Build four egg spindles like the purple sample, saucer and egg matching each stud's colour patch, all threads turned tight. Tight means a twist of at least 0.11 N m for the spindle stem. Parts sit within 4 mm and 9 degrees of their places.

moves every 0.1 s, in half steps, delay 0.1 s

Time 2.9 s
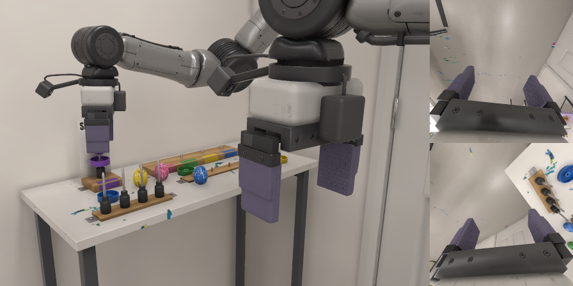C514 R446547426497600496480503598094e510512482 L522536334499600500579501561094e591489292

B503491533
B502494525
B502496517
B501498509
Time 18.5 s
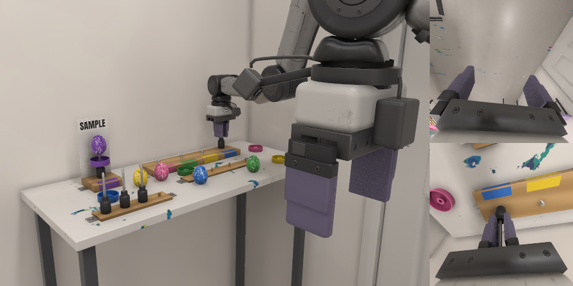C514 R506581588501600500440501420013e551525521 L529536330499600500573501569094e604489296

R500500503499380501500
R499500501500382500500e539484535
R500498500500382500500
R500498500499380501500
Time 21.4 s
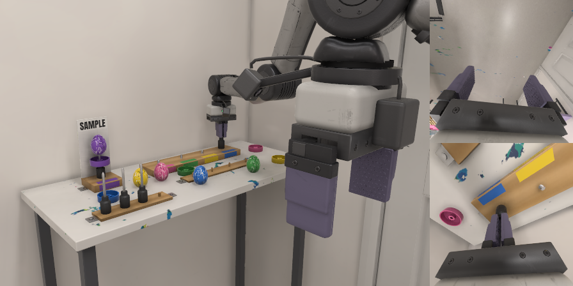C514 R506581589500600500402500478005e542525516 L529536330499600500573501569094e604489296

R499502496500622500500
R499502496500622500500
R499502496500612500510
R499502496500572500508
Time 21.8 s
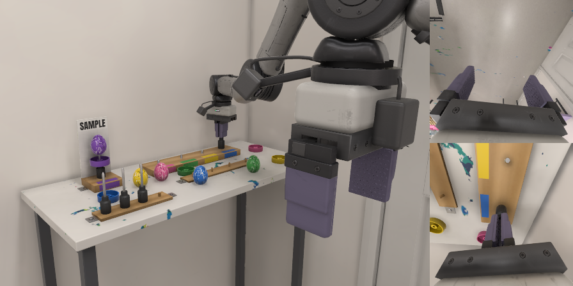C514 R506582589500600500428500570005e527523511 L529536330499600500573501569094e604489296

R499502496500528500500
hold
hold
hold
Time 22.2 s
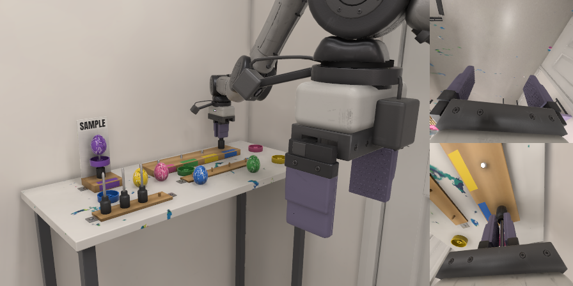C514 R506582588500600500445500583013e525522510 L529536330499600500573501569094e604489296

R501500501500492500500
R500500500500452500500
R500500500500408500500
R501500501500386500500
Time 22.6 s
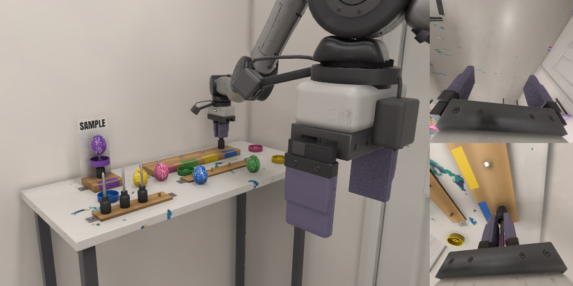C514 R506582588500600500426500568013e530524511 L529536330499600500573501569094e604489296

R501500501500380500500
R500500500500380500500
R500500500500382500500
R500500500500382500500
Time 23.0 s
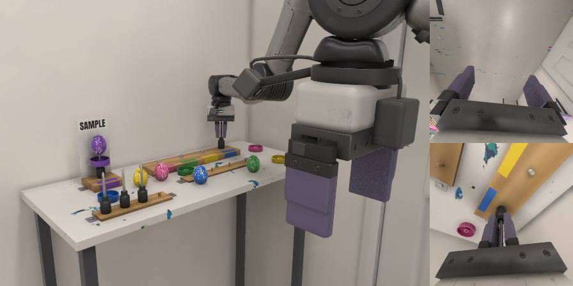C514 R506582589501600500401501485013e542526516 L529536330499600500573501569094e604489296

R500500500499382501500
R500500500499380501500e547492531
R501500501500380500500
R500498500500382500500
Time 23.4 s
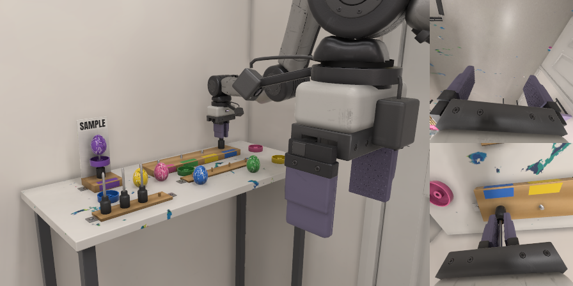C514 R506582589500600500449500414013e553524523 L529536330499600500573501569094e604488296

R500498500500382500500
R499500501499380501500
R500500500499382501500e534480537
R501500501500382500500
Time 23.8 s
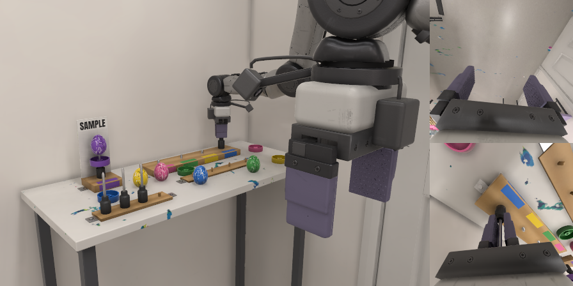C514 R506582589500600500535500406013e562520531 L529536330499600500573501569094e604489296

R500500500500380500500
R500498500500380500500e525470539
R500498500499390501487
R500500500499430501500
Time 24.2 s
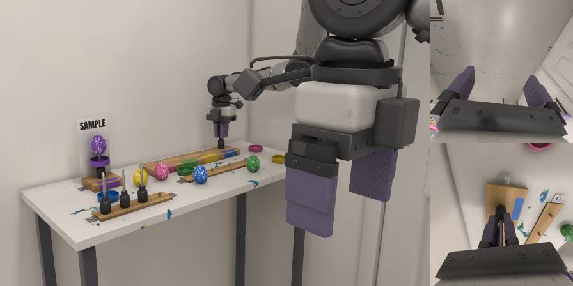C514 R506582588500600500595500468013e568514539 L529536330499600500573501569094e604488296

hold
hold
R500500500500500500500
hold
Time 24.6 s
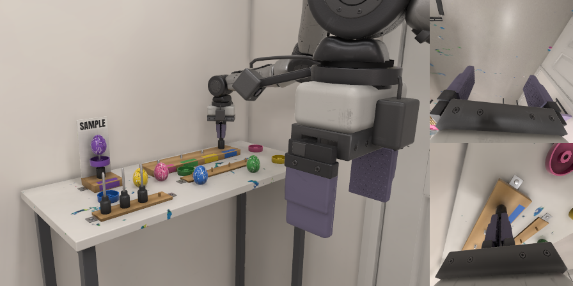C514 R506582589500600500599500488005e568513541 L529536330499600500573501569094e604489296

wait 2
R500500500500550500500
R500500500500600500500e481530464
R500500500500618500500
R500500500500618500500
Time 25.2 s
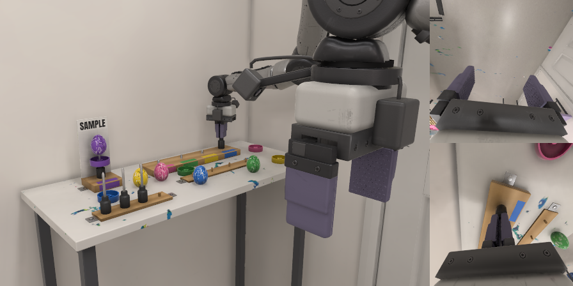C514 R506582589500600500589500454005e566516537 L529536330499600500573501569094e604489296

R500500500500620500500
R501500499500620500500e464526457
R501500499500620500500
R501500499500618500500
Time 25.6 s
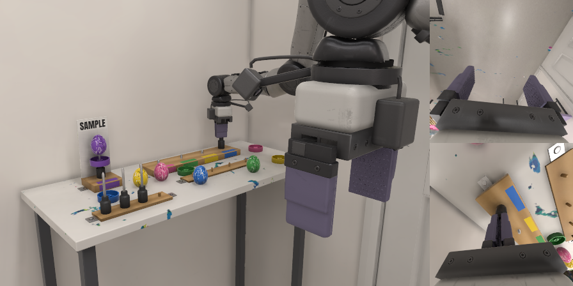C514 R506582589500600500509500400005e557523527 L529536330499600500573501569094e604489296

R501500499500618500500
R500500497500620500500
R502500496500620500500e447512462
R502500496500618500500
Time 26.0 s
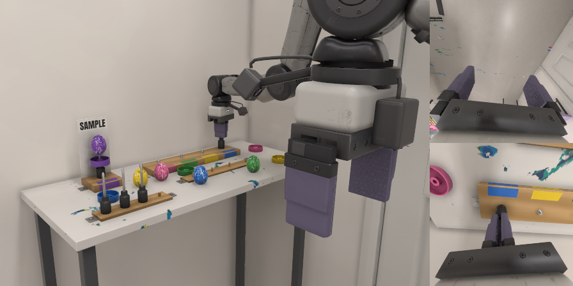C514 R506582589500600500436500423005e551525521 L529536330499600500573501569094e604489296

R500500494500618500500
R500500494500620500500
R499500496500620500500
R499500496500620500500
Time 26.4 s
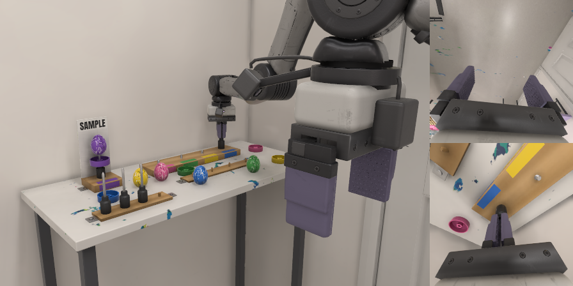C514 R506582589500600500401500512005e536525514 L529536330499600500573501569094e604489296

R499500496500620500500
R499500496500610500510
R497500494500568500508
R497500494500524500500
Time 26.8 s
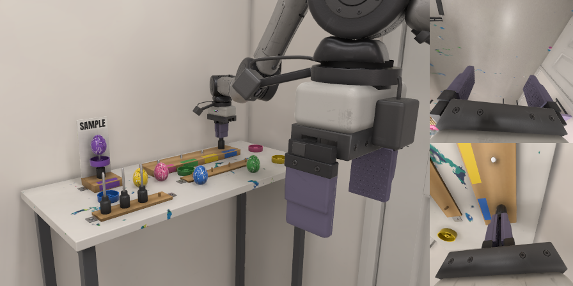C514 R507582589500600500442500581005e526523511 L529536330499600500573501569094e604489296

R496500496500504500500
hold
hold
R501500501500492500500
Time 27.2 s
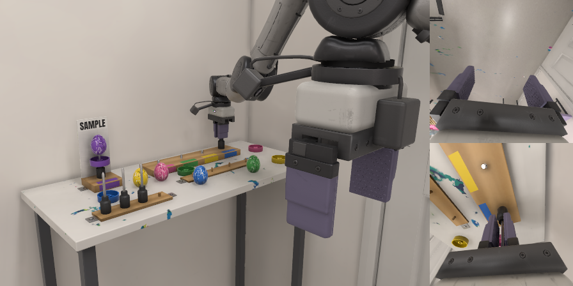C514 R506582588500600500445500584013e526523510 L529536330499600500573501569094e604489296

R501500501500450500500
R501500501500406500500
R501500501500384500500
R500500500500380500500
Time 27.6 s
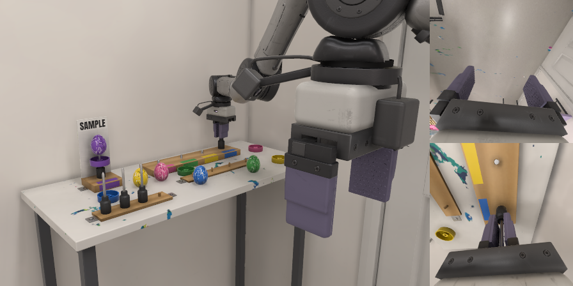C514 R506582589500600500420500560013e531524511 L529536330499600500573501569094e604489296

R500500500500382500500
R500500500499382501500e550504522
R500500500499380501500
R500500500500380500500
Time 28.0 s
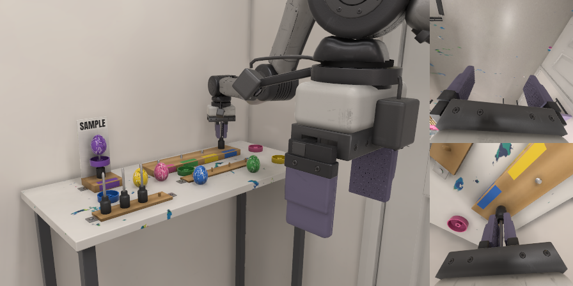C514 R506582589500600500407500464013e545526517 L529536330499600500573501569094e604489296

R501500501500380500500
R500500500500382500500
R500498500499382501500e542486532
R500498500499382501500
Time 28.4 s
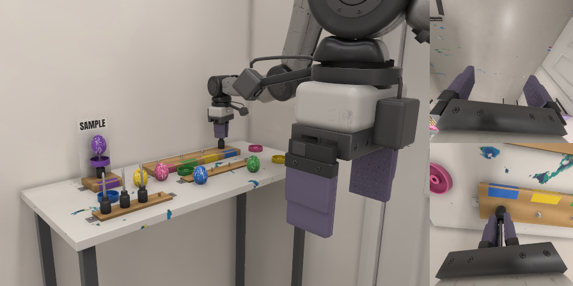C514 R506582588501600500470501405013e556524525 L529536330499600500573501569094e604489296

R499500501500382500500
R501500501500380500500
R500498500499380501500
R500500500499380501500e528474537
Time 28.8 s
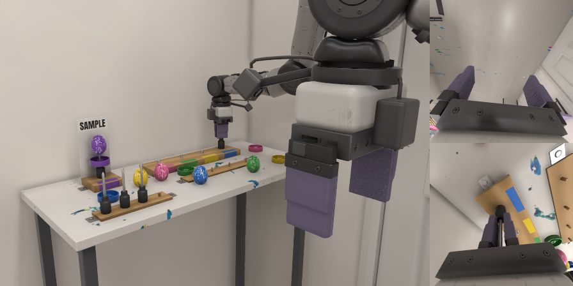C514 R506582589500600500545500411013e562520531 L529536330499600500573501569094e604489296

R499500501500380500500
R500500500500390500487
R500498500500432500500
R500500500499476501500
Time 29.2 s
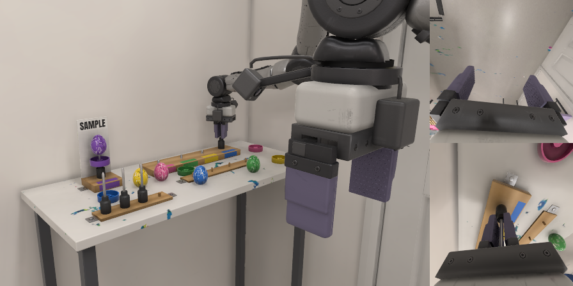C514 R506582589501600500599499484013e568513541 L529536330499600500573501569094e604489296

hold
R500500500
hold
R500500500500508500500
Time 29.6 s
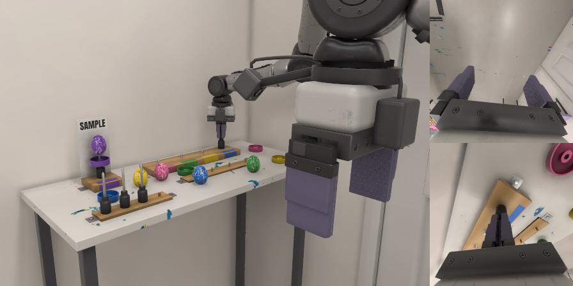C514 R506582589500600500599500488005e568513541 L529536330499600500573501569094e604489296

R500500500500550500500e491518478
R500500500500594500500
R500500500500616500500
R500500500500620500500
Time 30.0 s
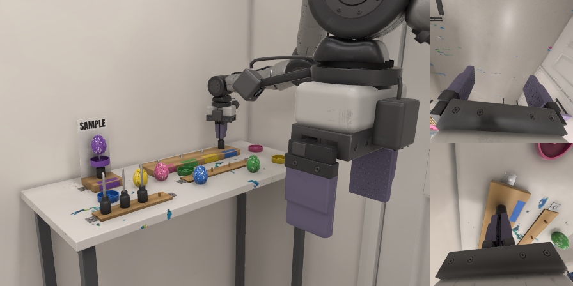C514 R506582589500600500583500445005e565517535 L529536330499600500573501569094e604489296

R500500500500620500500e467528457
R501500499500618500500
R501500499500618500500
R501500499500620500500
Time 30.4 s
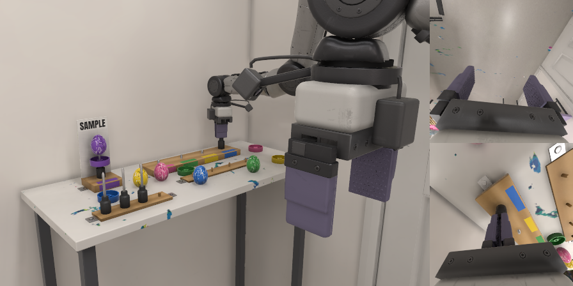C514 R506582589500600500510500400005e558523527 L529536330499600500573501569094e604489296

R503500497500620500500e452518459
R502500496500620500500
R502500496500620500500
R502500496500620500500
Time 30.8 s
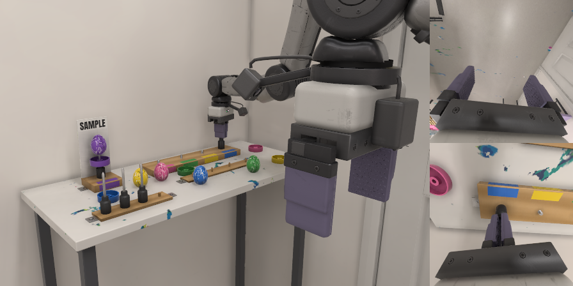C514 R506582589500600500428500430005e548525519 L529536330499600500573501569094e604489296

R502500496500620500500
R500500494500620500500
R500500494500620500500
R499500496499618501500
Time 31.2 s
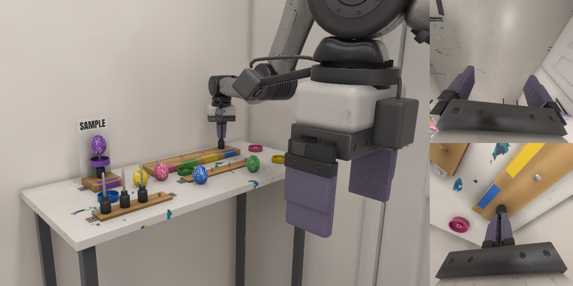C514 R506582589500600500401500512005e536525514 L529536330499600500573501569094e604489296

R497500494499620501500
R497500494500612500520
R497500494499570501500
R497500494499526501500
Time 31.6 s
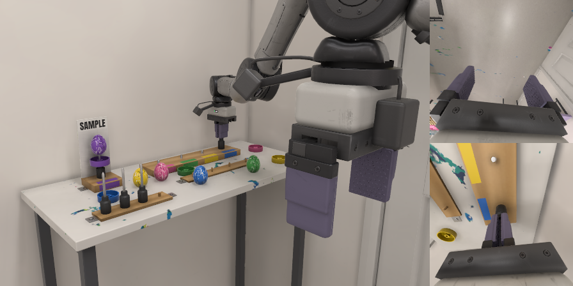C514 R507582589500600500442500581005e527523511 L529536330499600500573501569094e604489296

hold
hold
hold
hold
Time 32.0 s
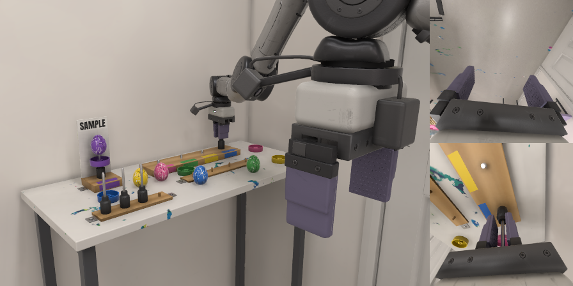C514 R506582588500600500446500584025e526523510 L529536330499600500573501569094e604489296

hold
hold
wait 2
R499500501500450500500
R499500501500400500500
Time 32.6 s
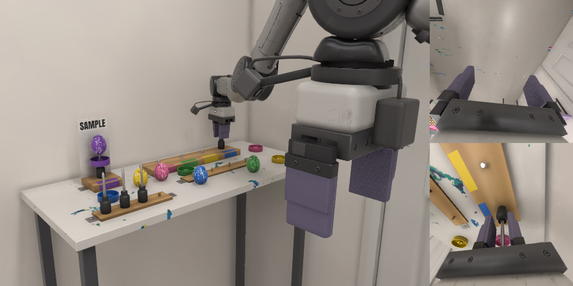C514 R506582588500600500442500582025e528523511 L529536330499600500573501569094e604489296

R503502500500382500500e550514514
R503502500500380500500
R500500500500380500500
R500500500500380500500
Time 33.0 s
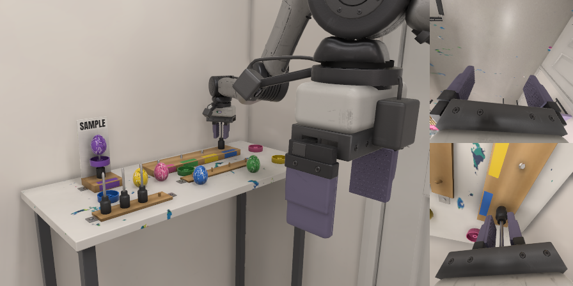C514 R506582589501600500400501508025e539526515 L529536330499600500573501569094e604489296

R500500500499382501500
R500500500499382501500
R501500501500382500500
R500500500500380500500e545490532
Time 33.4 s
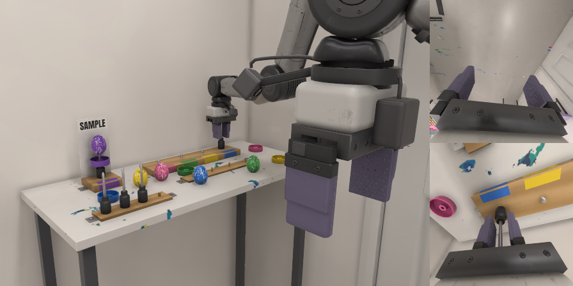C514 R506582588501600500431500427025e551525521 L529536330499600500573501569094e604489296

R499500501499380501500
R499500501499382501500
R501500501500382500500
R500500500500382500500e534478534
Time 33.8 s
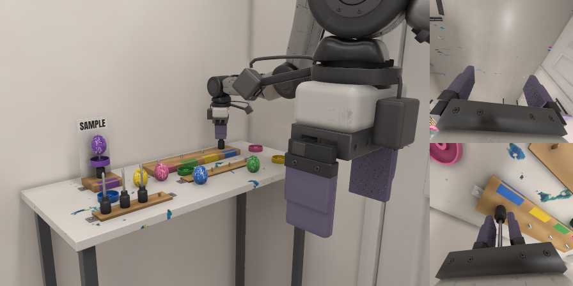C514 R506583589501600500513500401025e560521529 L529536330499600500573501569094e604489296

R500500500499380501500
R500502500499380501500
R501500501500382500500
R500500500500390500500e520476531
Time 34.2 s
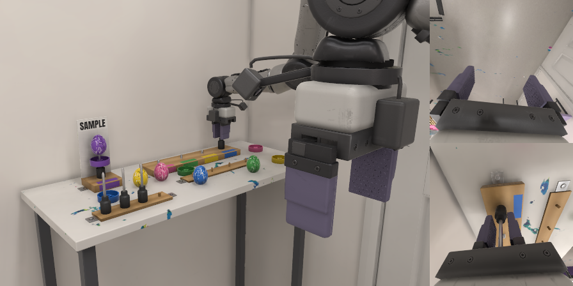C514 R506583589500600500586500448025e567515538 L529536330499600500573501569094e604489296

R500502500499430501500
R500504500499474501483
R500504500
hold
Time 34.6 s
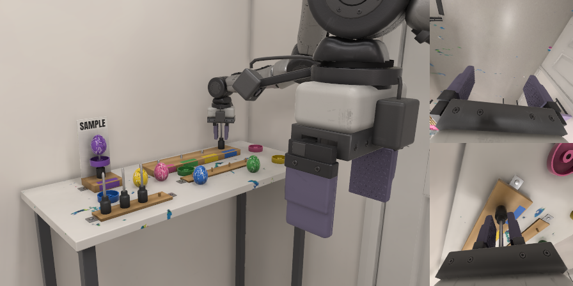C514 R506583589500600500599500488025e568513540 L529536330499600500573501569094e604489296

R500502500
hold
hold
R500502500500510500500
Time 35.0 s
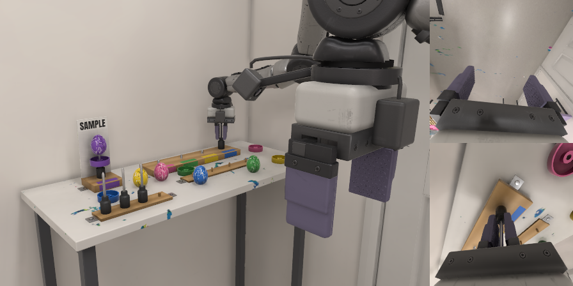C514 R506583589500600500599500488014e568513540 L529536330499600500573501569094e604489296

R500502500500552500500
R500502500500596500500
R500502500500616500500
R500502500500620500500e471530456
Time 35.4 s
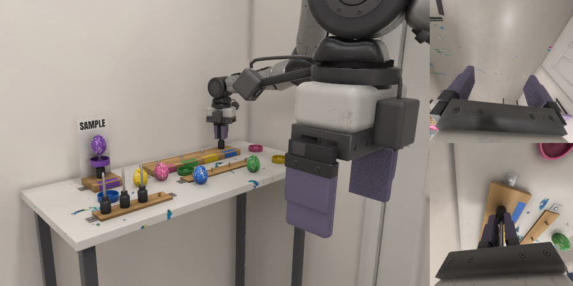C514 R506583589500600500589500454014e566516537 L529536330499600500573501569094e604489296

R500502500500620500500
R501502499500620500500
R501502499500620500500
R501502499500620500500e457520458
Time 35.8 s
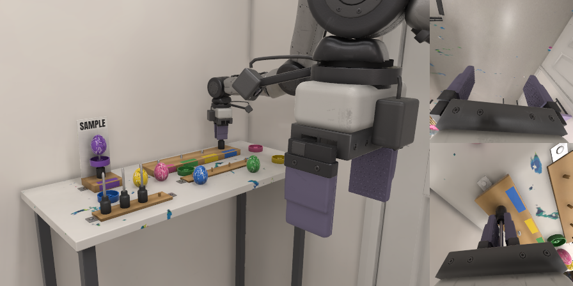C514 R506583589500600500509500400014e558522527 L529536330499600500573501569094e604489296

R501502499500620500500
R502502496500620500500
R502502496500618500500
R502502496500620500500
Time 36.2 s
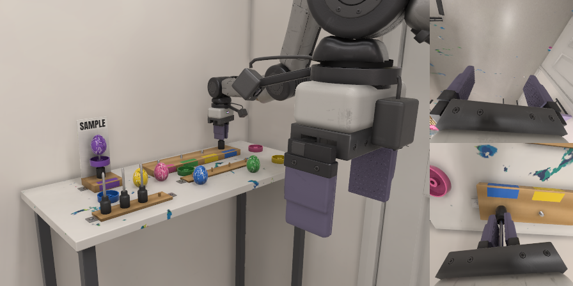C514 R506583589500600500428500431014e548525519 L529536330499600500573501569094e604489296

R502502496500620500500
R500502494500618500500
R499502496499620501500e440496473
R499502496499622501500
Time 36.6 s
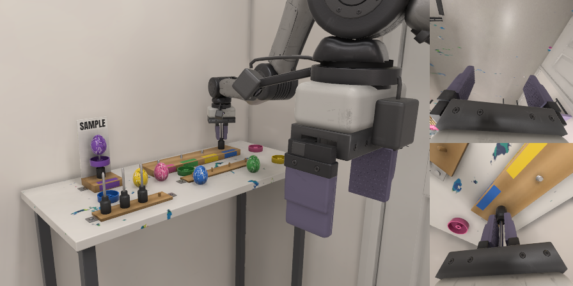C514 R506583589500600500401500511015e536525514 L529536330499600500573501569094e604489296

R499502499500622500500
R500502500500612500500
R501502499500572500500
hold
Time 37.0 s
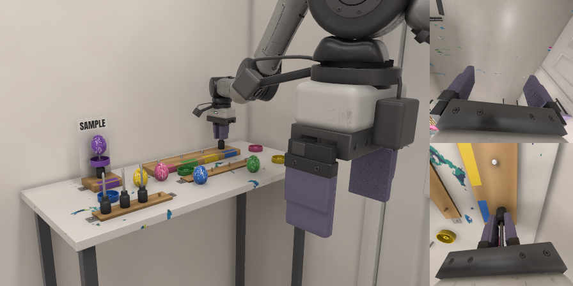C514 R506583589500600500441500580014e526523511 L529536330499600500573501569094e604489296

R501502499500506500500
hold
R501502499500502500514
hold
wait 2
